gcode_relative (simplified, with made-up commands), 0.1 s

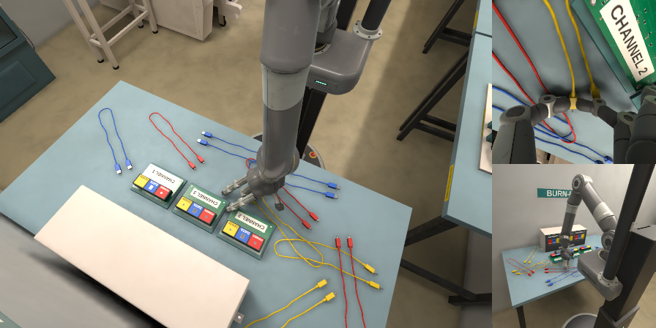R 433 35 8, -6 -14 -99, 70 -71 6, 7, tips 0 -18 156, 30 118 162, 0 13 157, -30 112 167. Base. Camera 778 136 839, -44 -20 -87, -43 90 1

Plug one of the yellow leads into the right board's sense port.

G91 G1 X-0.3 Y0.0 Z3.8 A0.0 B0.0 C0.0 S0.0
M100 (thumb) 0.0 1.3 -0.3
M100 (middle) 0.0 -1.3 0.0
M100 (ring) 0.0 -2.2 1.6
